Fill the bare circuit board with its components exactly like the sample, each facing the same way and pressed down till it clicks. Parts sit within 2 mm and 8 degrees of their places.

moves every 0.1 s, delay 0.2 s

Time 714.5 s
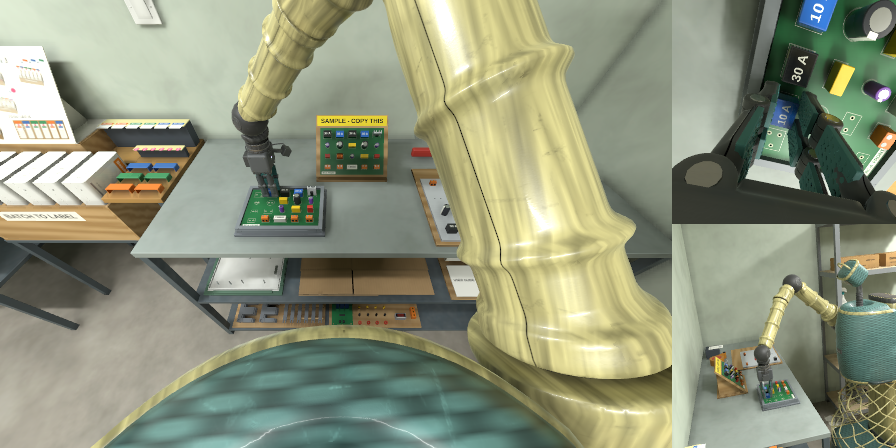C549 R449624396500600500499500400021e515491332

R499511499500500500500
hold
R500510499
R500506499
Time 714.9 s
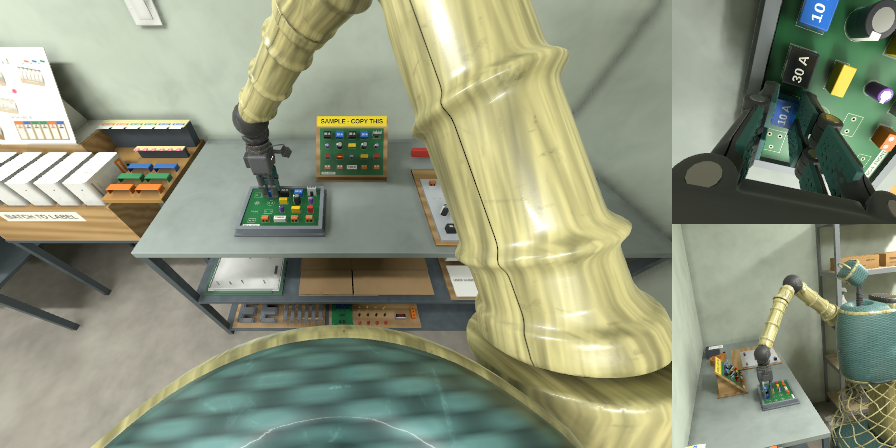C549 R449624397500600500499500400021e514492333

R500501499
R499498499
R499495499
hold
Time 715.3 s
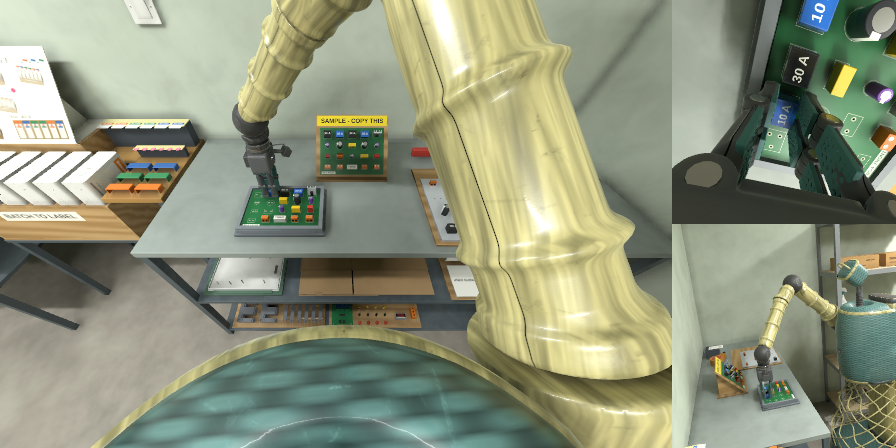C549 R449624396500600500499500400021e515491331

hold
hold
R500500499
R500501499499500500510
R499502499499500500506
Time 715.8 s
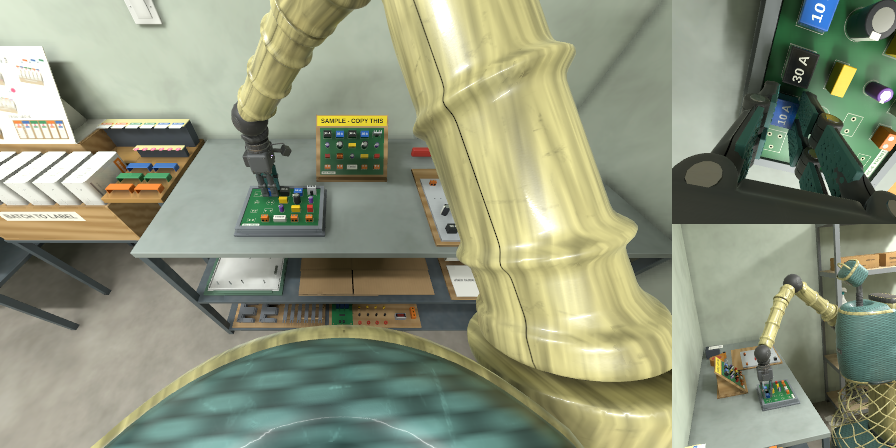C549 R449623396500600501499501400021e515490331

hold
R501499500
hold
R501496501e504499501
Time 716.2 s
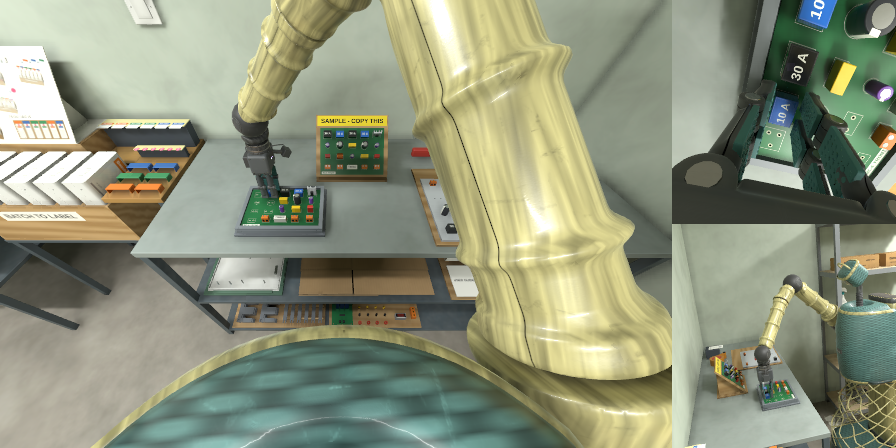C549 R449624396500600500499500400028e515491331

R500493500e505498500
R500488500
R500485500
R503482500
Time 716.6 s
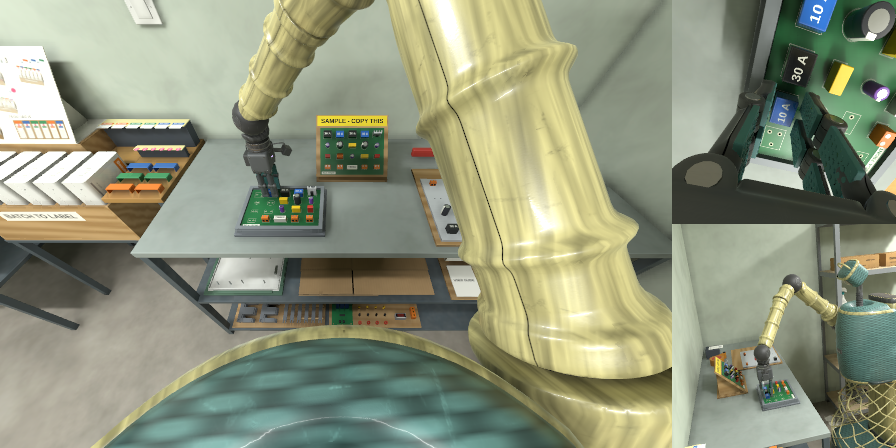C549 R449623396500600500499500400028e516490331

R509482501500500500509
R517483502
R524486502e521489497
R533491502e526489499
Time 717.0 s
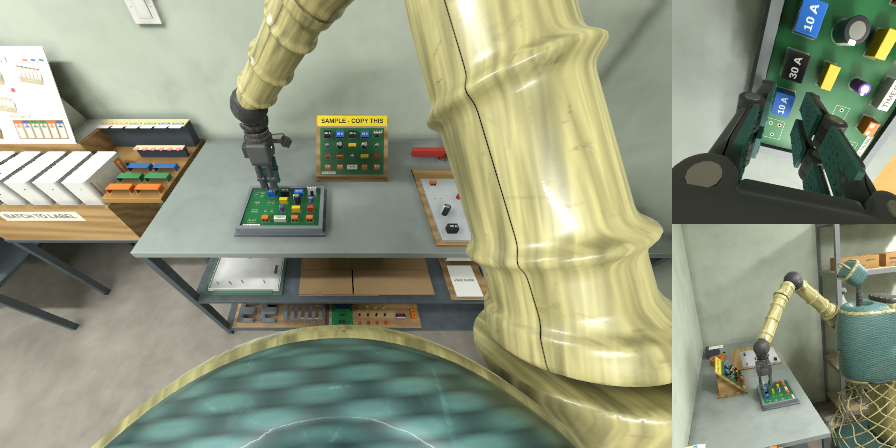C549 R451615396500600500499500400031e519486329

R542496503e530489499
R548498504e533491500
R552499504e535491499
R553499504e535491498
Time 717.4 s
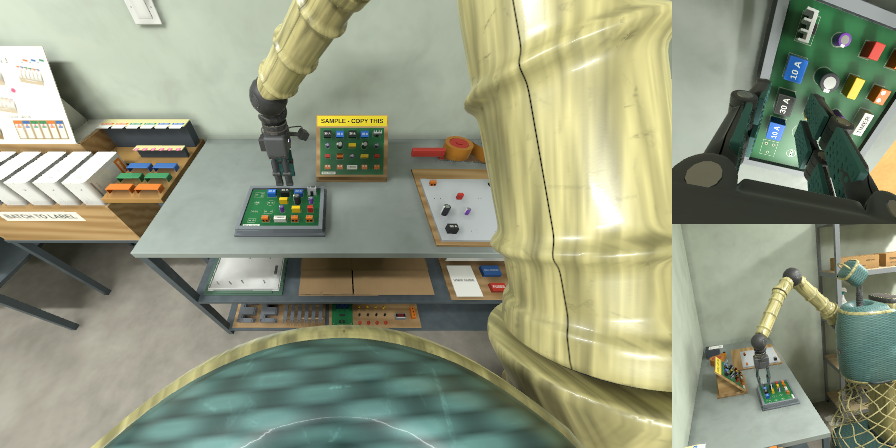C549 R468612398499600500500500400037e534481328

R553499504e535493498
R554499504e536494497
R555499505e536495497
R553499504e535496496
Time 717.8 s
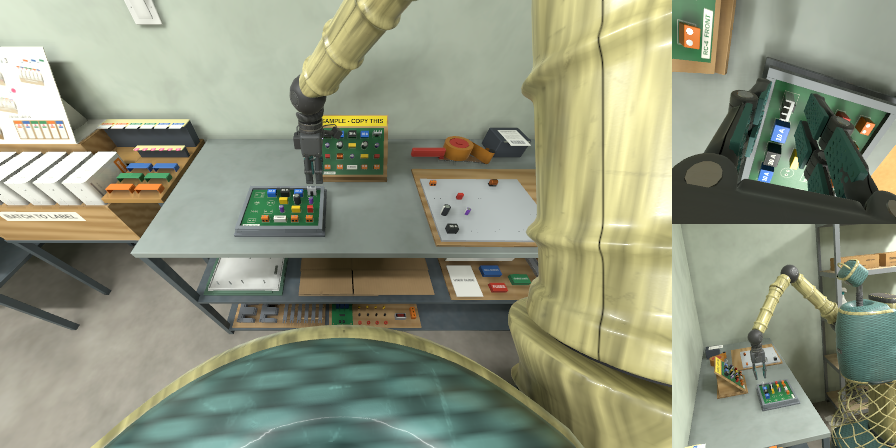C549 R491611399499600500500500400037e550477327

R552499504e534497495
R553499504e534498495
R553498505e535499495
R553499504e535500494
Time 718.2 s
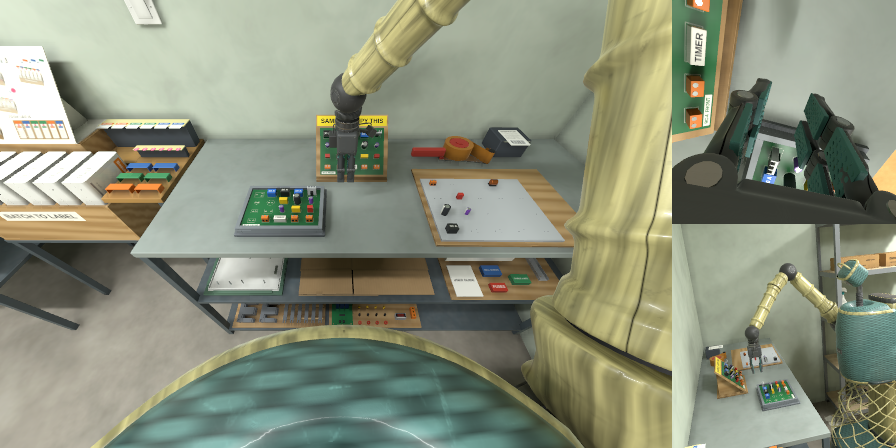C549 R515611401499600500500500400037e566476325

R553499504e534501493
R553499504e533502493
R553499504e533503493
R553499504e533504492
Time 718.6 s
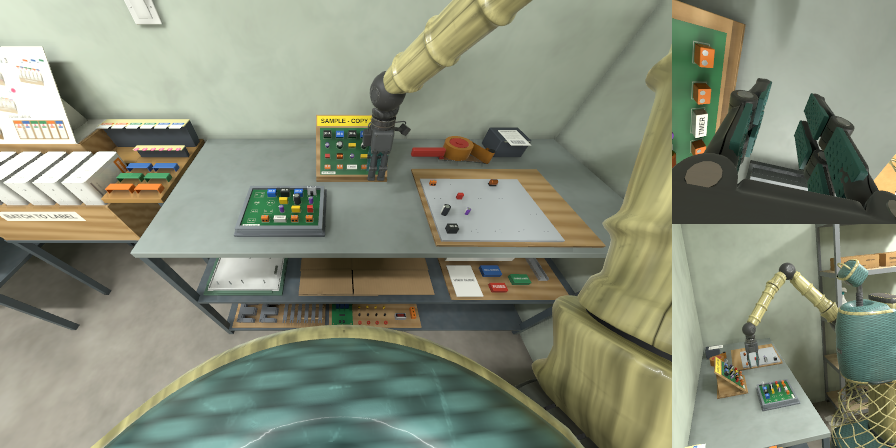C549 R536611403499600500500500400037e579476323

R553499504e532504491
R553498504e531505491
R552498505e531506491
R552499504e530508491
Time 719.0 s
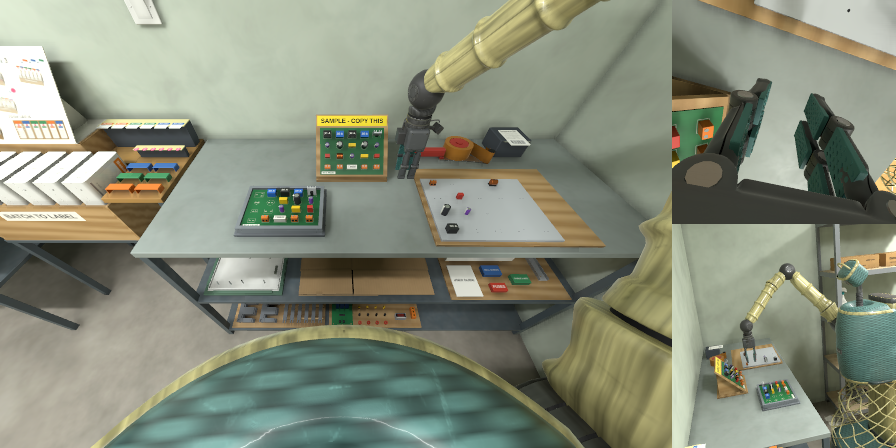C549 R559611404499600500500500400037e594478319

R553500504e529508491
R553499504e528509491
R553498504e528509491
R553499504500501499500e527510491
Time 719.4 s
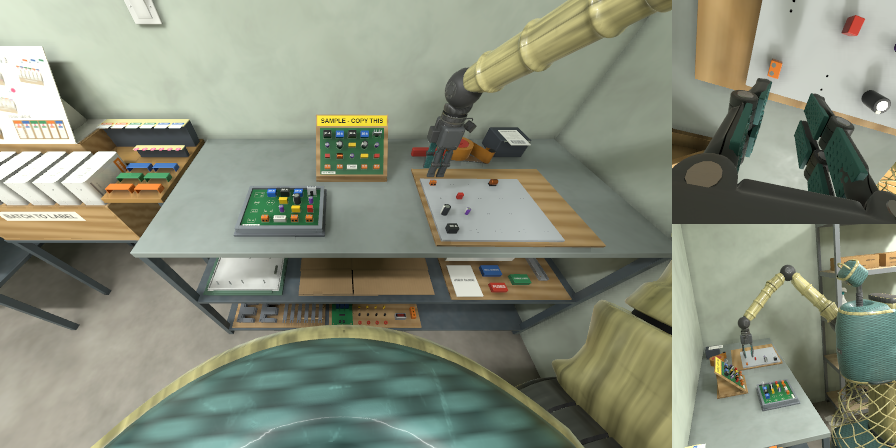C549 R586611407499600500500500400037e612482313

R552499504e526512492
R551499504500500499500e524512492
R550499504e522512492
R546499503e520512494
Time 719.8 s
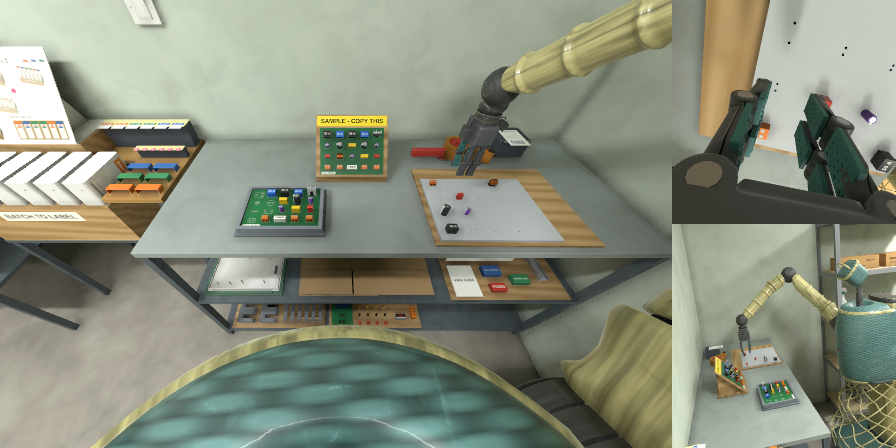C549 R610611408499600500499500400037e624488309

R541500503e518511495
R534503503e514510498
R527506502e510510500
R519507501e507509501
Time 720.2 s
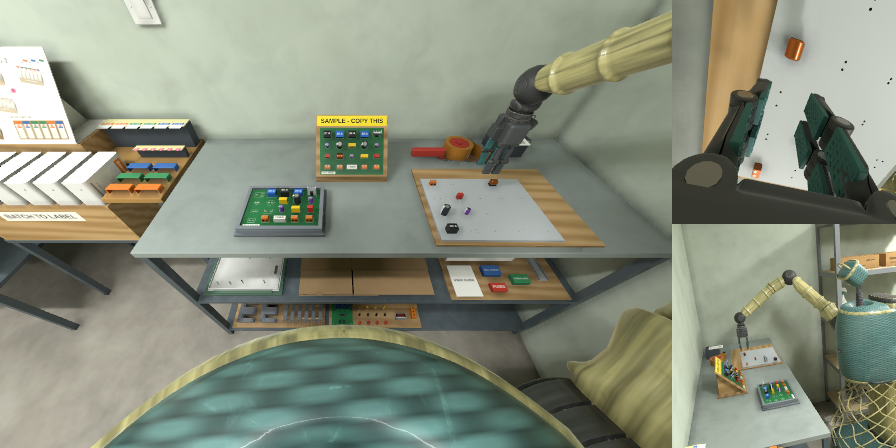C549 R627612410499600500499500400037e631492307

R513508501e505507502
R507508500e503505503
R502508500e501504503
R500506500e500503503
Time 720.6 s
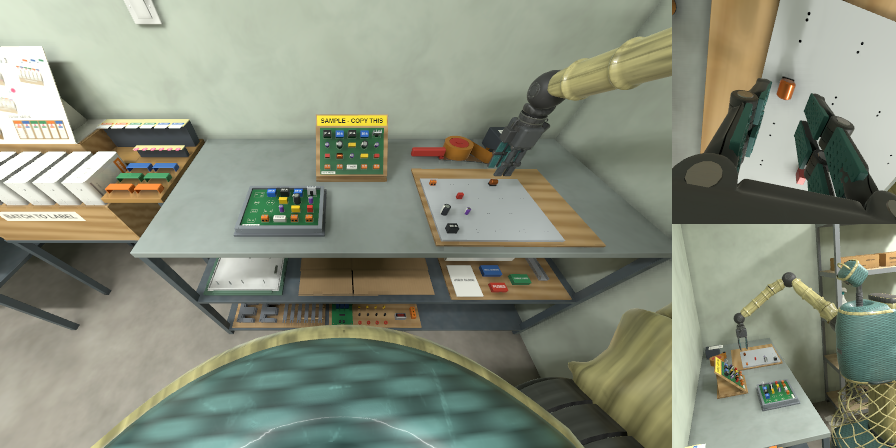C549 R638616410499600500499500400037e636497308

R500504500e500502502
R499501500e500501502
hold
hold
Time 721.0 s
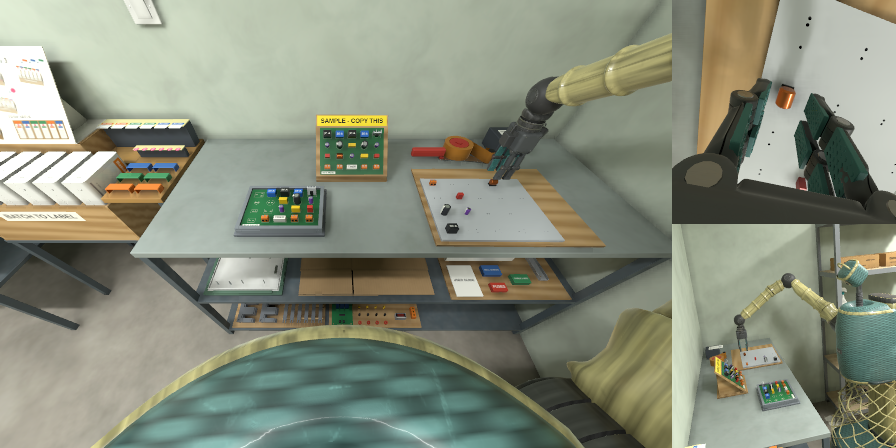C549 R638618410500600500499500400037e636497309

hold
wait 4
R500505499500500500494
R502512498
R502515499
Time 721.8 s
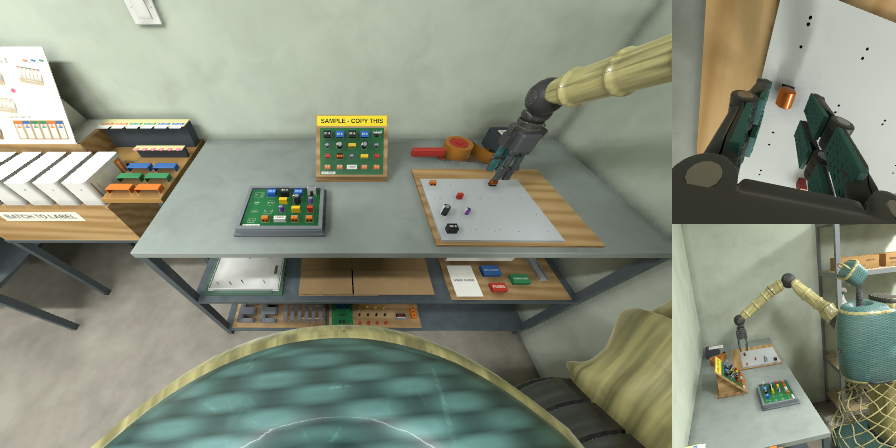C549 R638618410500600500499500400037e636497309

R502514499
R501511499
R500507499
R499502500
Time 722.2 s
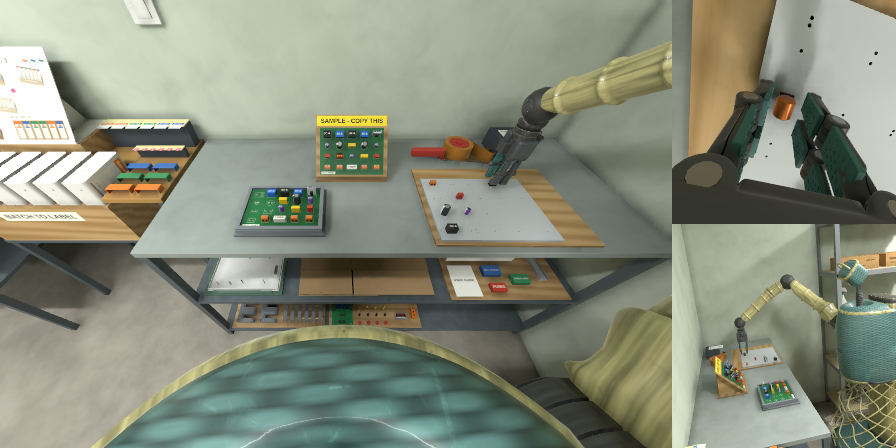C549 R639625410500600500499500400031e636500311

hold
R499498500500500500470
hold
R499499500
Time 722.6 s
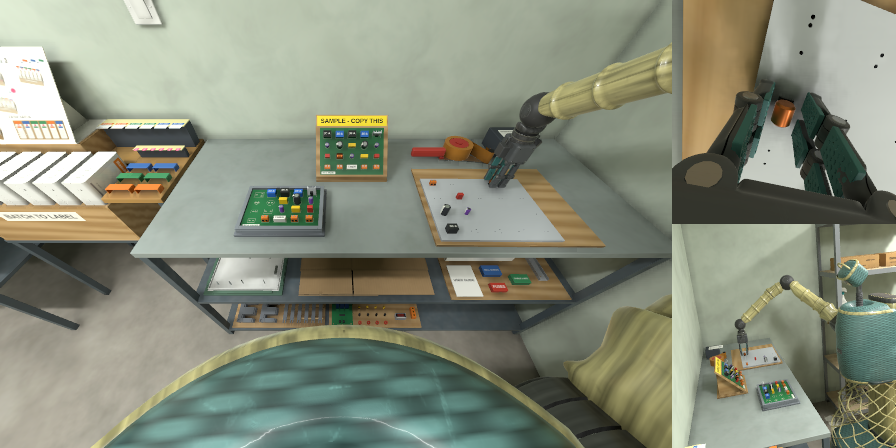C549 R639627410500600500499500400031e636501311

Re502501499
hold
hold
R499495500
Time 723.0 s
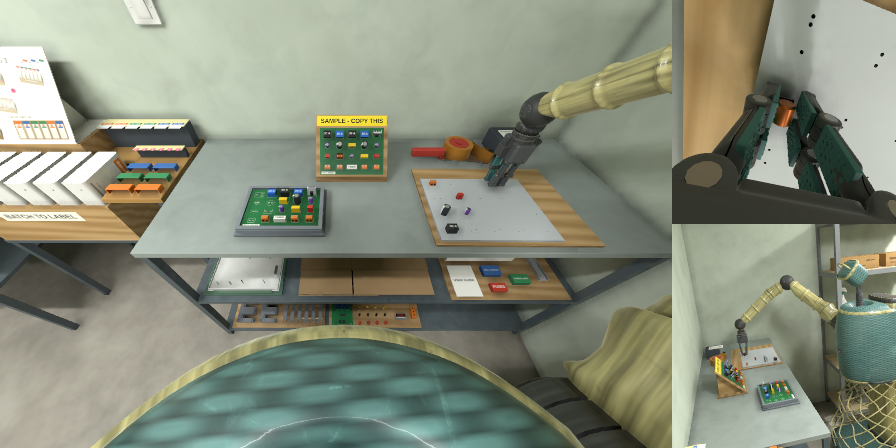C549 R639627410500600500499500400019e637501311

R499490500
R499483499
R497478498e499491492
R490476498e496489492
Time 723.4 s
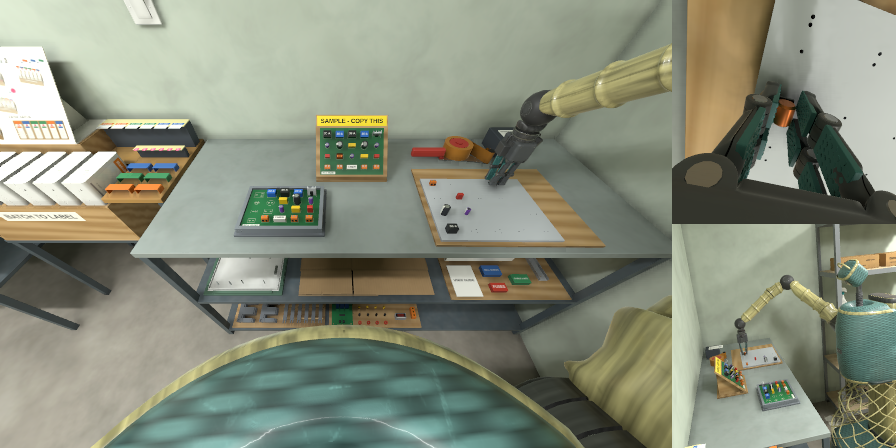C549 R639625410500600500499500400019e636500311

R483476498e492486493
R475478495e489483493
R468481494e486482495
R459488492e482483498
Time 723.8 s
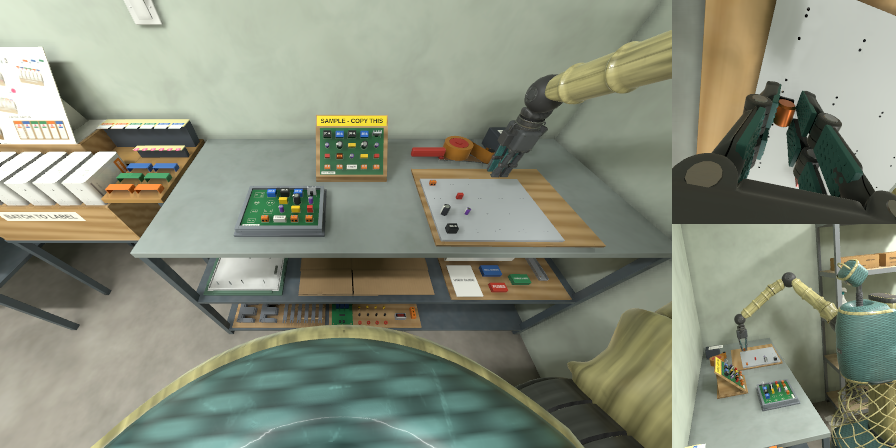C549 R633614409500600500499500400019e633493306

R452494492e480484501
R449498491e478485504
R448499491500500500500e477485505
R448499491e476487505
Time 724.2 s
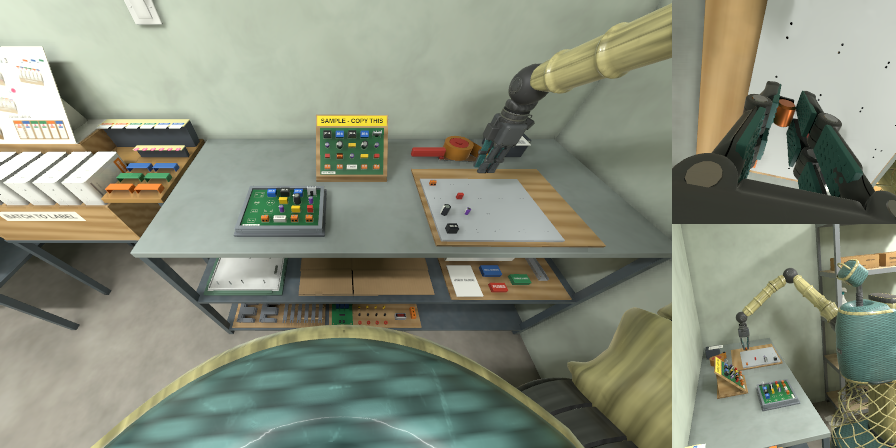C549 R615610406500600500499500400019e624485307

R448499491e475488506
R448500491e474488506
R446499491e472489507
R447500491e472490507
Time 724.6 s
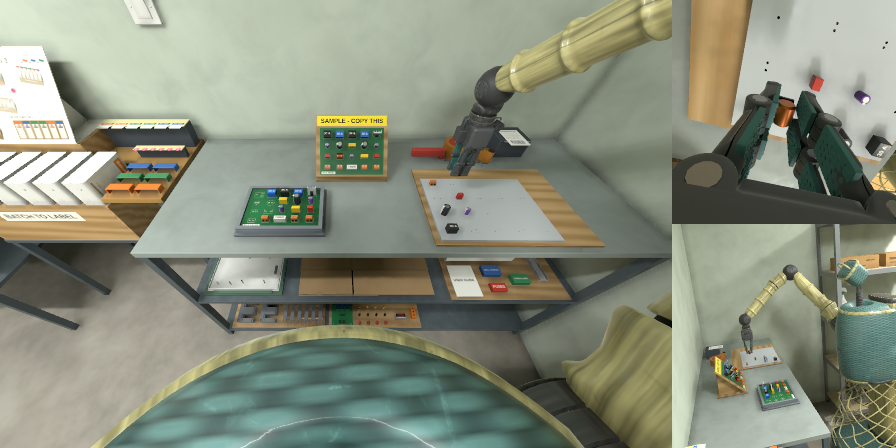C549 R595610402501600500499500400019e615480309

R448500491e472491507
R448500491e471491507
R448499491e470492506
R448499491e469493506
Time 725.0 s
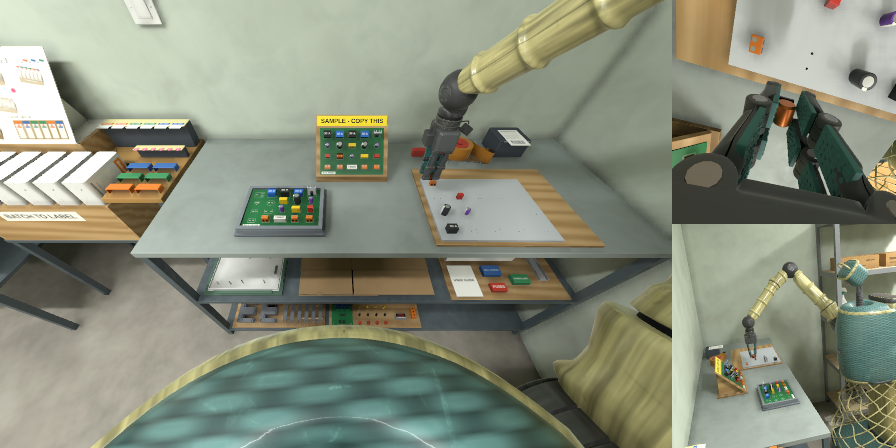C549 R569610398501600500499500400019e598474313

R448499490e469494506
R448499491e468494506
R448499491e468496505
R448500491e468497505
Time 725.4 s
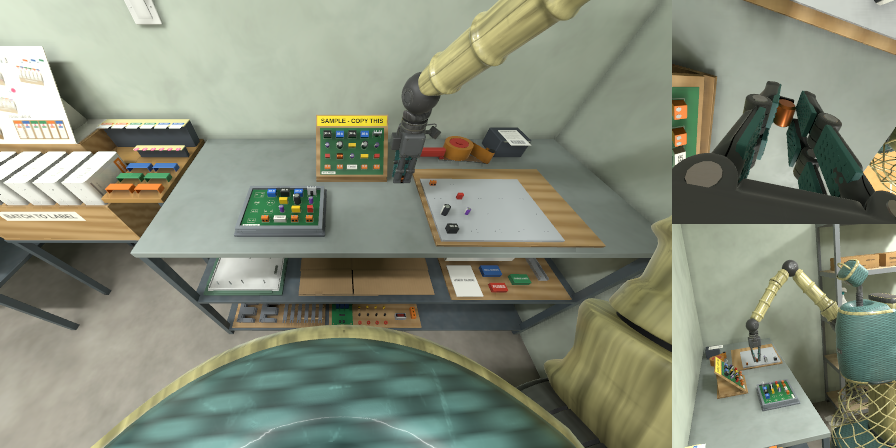C549 R546610394501600500499500400019e583471315

R448500491e467497505
R448500491e466498504
R448500490e466499503
R448499491e467500503
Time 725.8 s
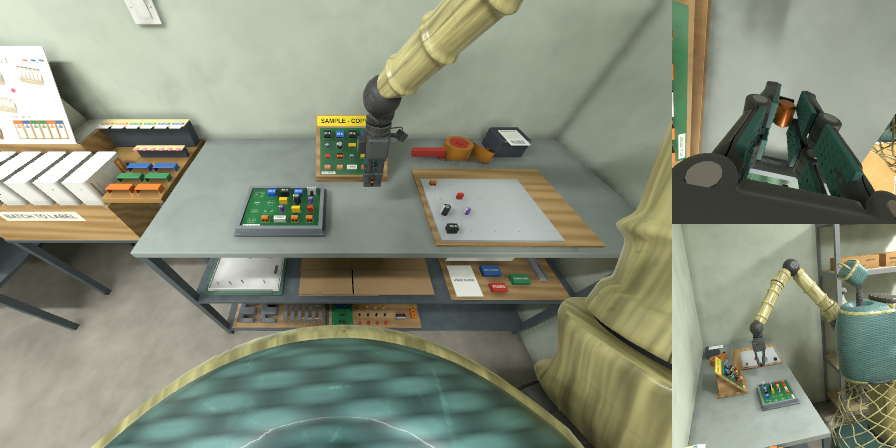C549 R523610390501600500499500400019e567470317

R448499491e466500502
R448500491e466502502
R448500491e466503501
R449499491e466503501
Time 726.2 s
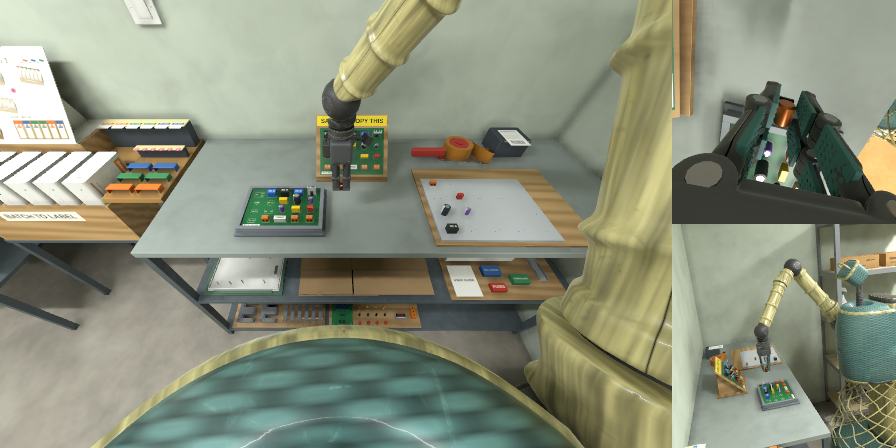C549 R502610386501600500499500400019e555470318

R449499491e467504500
R449500490e467505500
R450500491e468506499
R454500492e471507499
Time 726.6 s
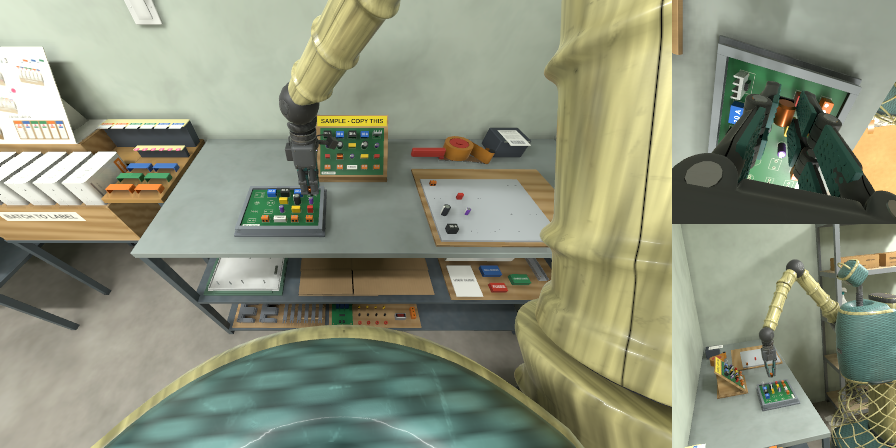C549 R480610382501600500499500400019e539471318

R459500492e474507499
R466501494e478506499
R473503495e482506500
R481505497e486506501
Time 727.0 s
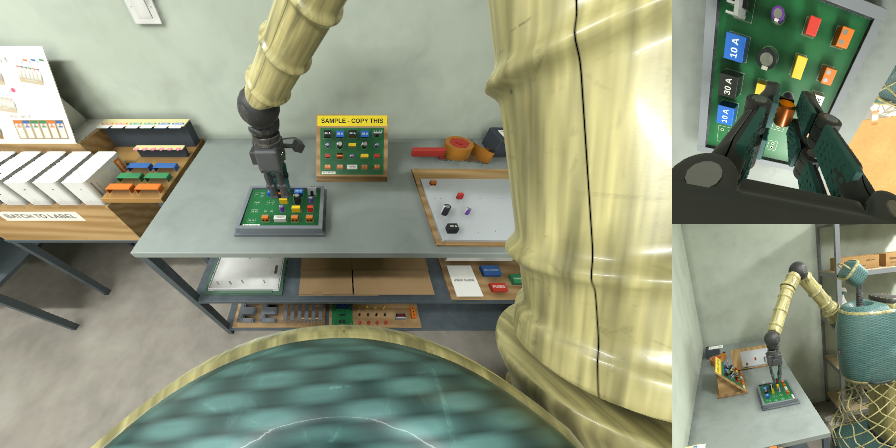C549 R457610378501600500499500400019e523475318

R487506498e490505502
R493505498
R497504499
R499503500
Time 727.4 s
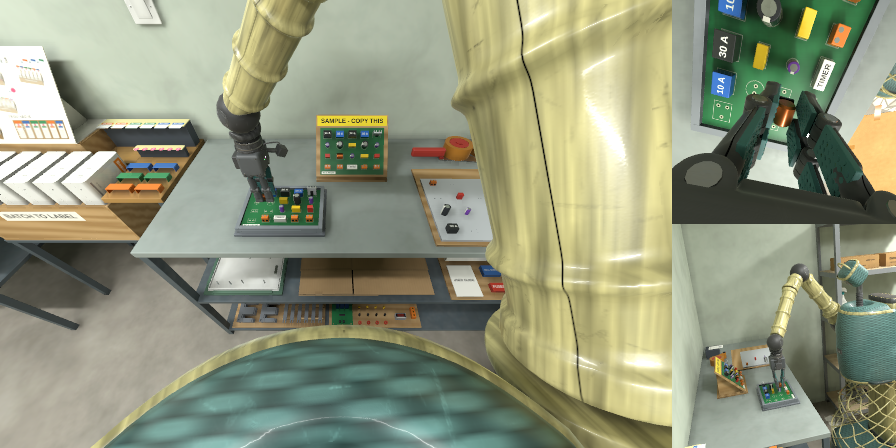C549 R450613377500600500499500400019e518477318

hold
R500501500
hold
hold
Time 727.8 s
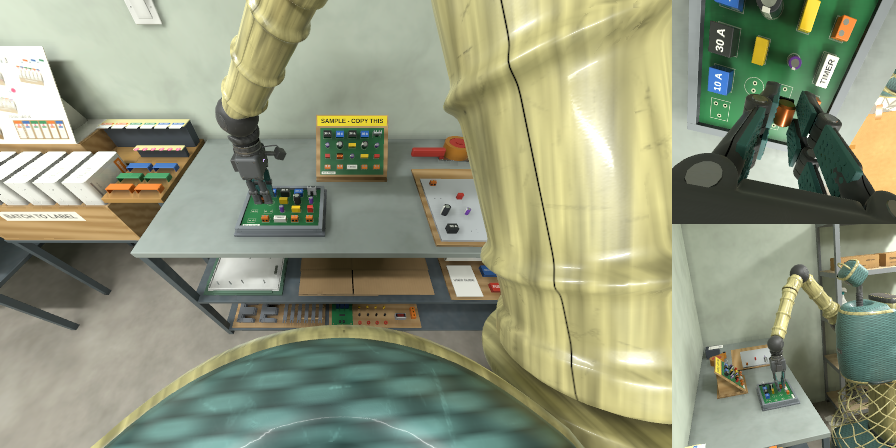C549 R449614377500600500499500400019e517478319

R501499500
hold
R500499500
hold
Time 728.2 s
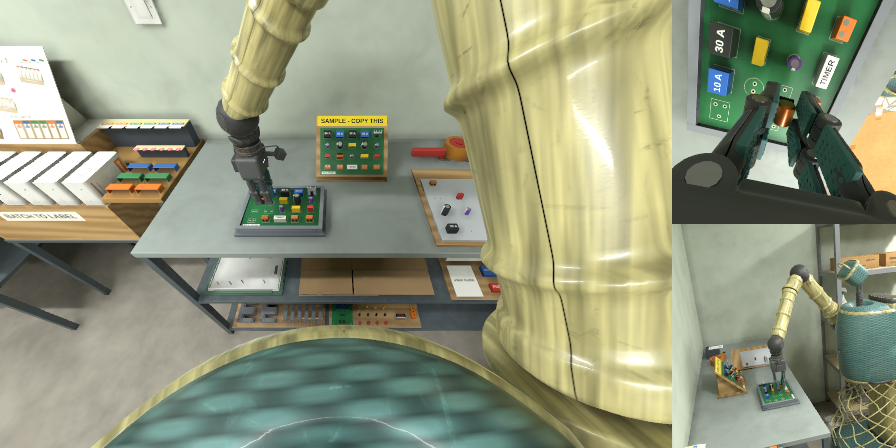C549 R449614377500600500499500400019e517478319

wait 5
R500500500
R499500500
hold
hold
R500505500
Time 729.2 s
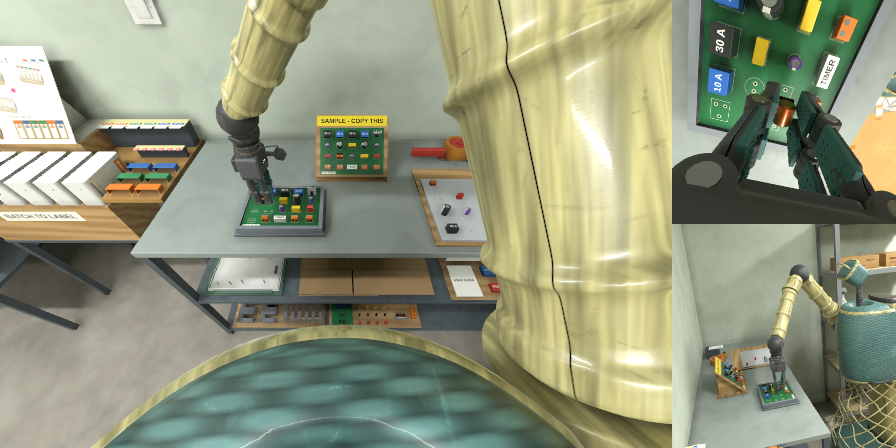C549 R449614377500600500499500400019e517478319

R499511499
R499514499
R500514500
R501511501
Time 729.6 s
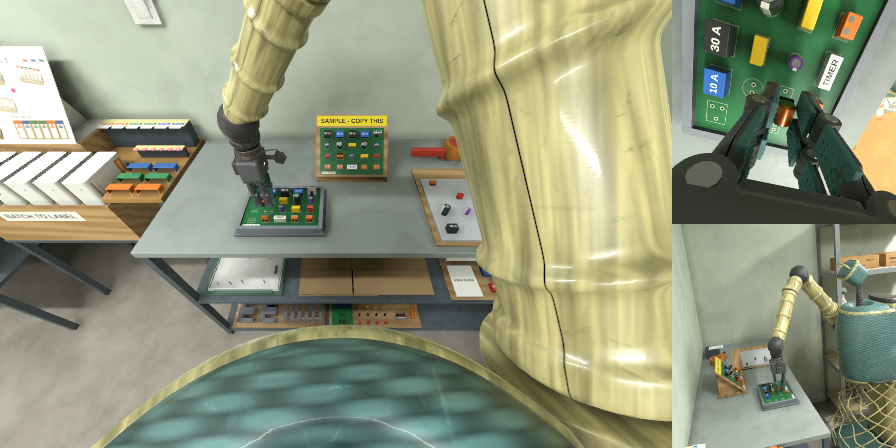C549 R449618377500600500499500400019e515480320

R501508500
R500506500e500503504
R499505500e500503504
hold
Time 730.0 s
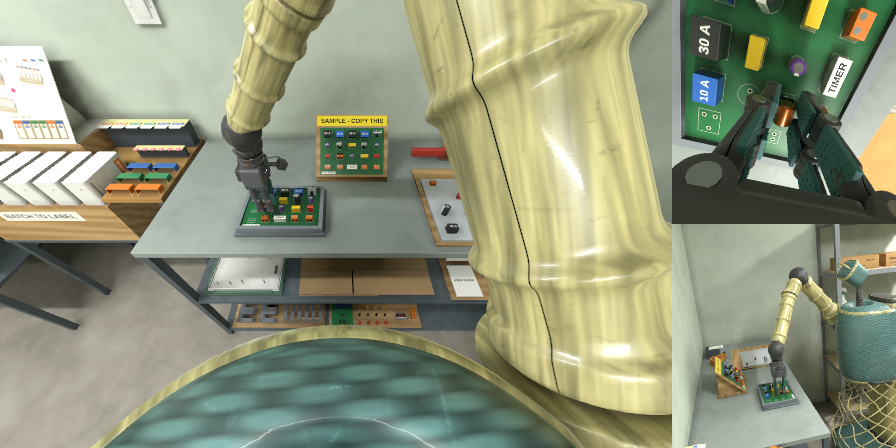C549 R449623377500600500499500400019e514482322

hold
hold
R500504499
R500507499
R500510499
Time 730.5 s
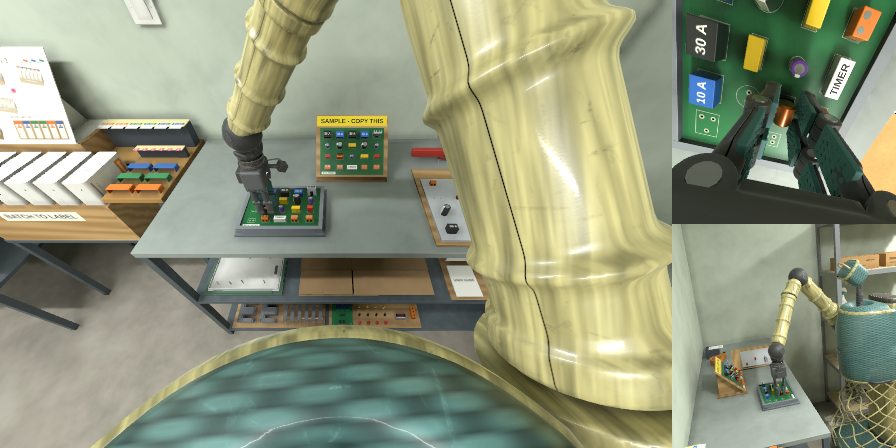C549 R449624377500600500499500400019e513483322

R500513499500500500500
R499512499
R499510499
R499505499
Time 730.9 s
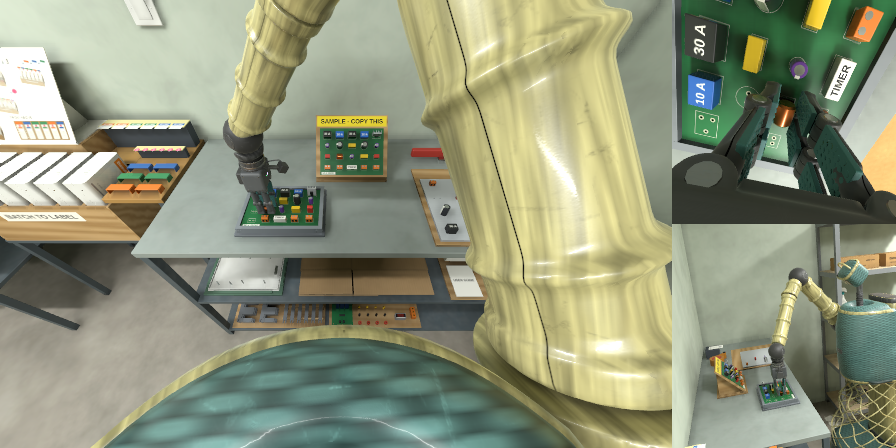C549 R449624378500600501499501400019e513483323

R499501499
R499498499
R499495499
hold
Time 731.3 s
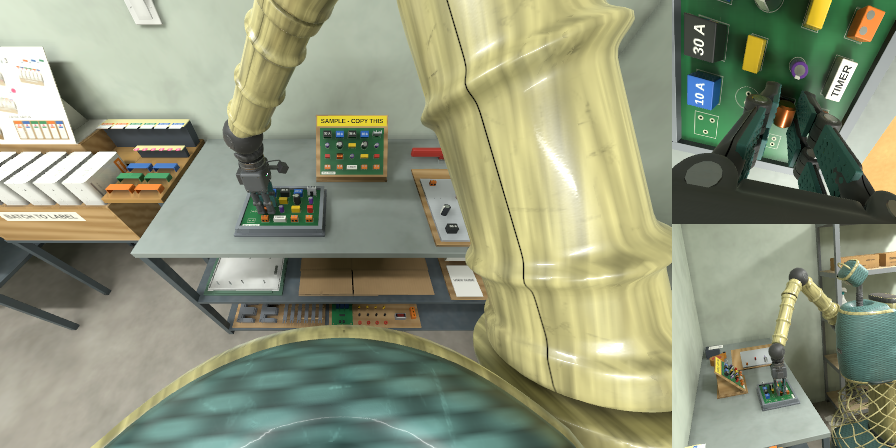C549 R449624377500600501499501400019e513482322

hold
hold
R499500500
R500502500500501500510
